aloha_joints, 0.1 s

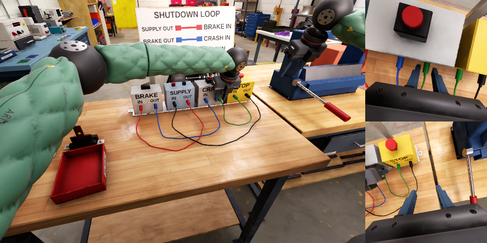R joints 129 89 -107 114 -91 92 -150, 629 -618 209, 34 -3 -94, -9 -100 0, 49. L joints 102 -14 -99 70 -96 79 -100, 766 -419 60, 35 -2 -94, -9 -100 -1, 28. Torso joints 586. Camera 145 -36 441, 77 -25 -59, -31 -95 0
[1.772, -0.238, -1.724, 1.220, -1.677, 1.385, -1.749, 0.26, 2.254, 1.549, -1.867, 1.992, -1.589, 1.611, -2.622, 0.45, 0.586]

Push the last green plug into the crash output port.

[1.782, -0.234, -1.715, 1.228, -1.667, 1.397, -1.747, 0.26, 2.253, 1.548, -1.868, 1.991, -1.589, 1.610, -2.622, 0.45, 0.587]
